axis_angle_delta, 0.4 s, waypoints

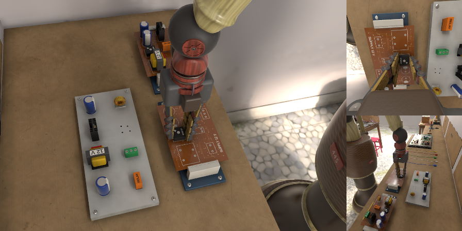R 563 -59 62, 1 0 -100, 98 21 1, 27. Camera 638 355 676, -8 -59 -80, -100 5 7

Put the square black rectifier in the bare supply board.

position: 0.0 -0.1 0.0; rotation: -0.94 0.09 -0.34 0.1; gripper: 4.2
